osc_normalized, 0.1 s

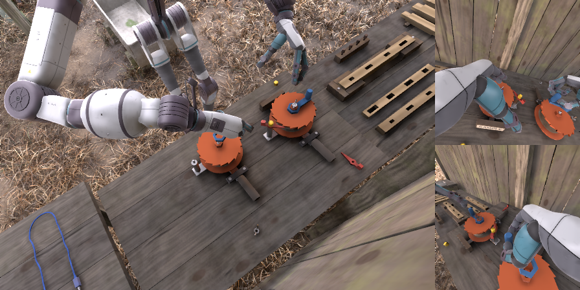R 642 -82 173, -23 50 -84, 91 42 1, 8, tips 24 37 133, 27 74 135, 9 56 78. L 577 143 212, 22 -72 -66, -96 -30 0, 119, tips 21 14 152, 30 -130 154, 6 -130 154. Base. Camera 1024 -332 910, -43 18 -88, 57 81 -11

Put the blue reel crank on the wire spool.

[-0.030, -0.010, -0.060, 0.002, 0.002, 0.052, 1.00, 0.000, 0.000, 0.000, 0.000, 0.000, 0.000, 0.000, 0.000, 0.000, 0.000, 0.000, 0.000, 0.000, 0.000, 0.000, -1.00, 0.000, 0.000, 0.000, 0.000, 0.000, 0.000, 0.000, 0.000, 0.000, 0.000, 0.000, 0.000]
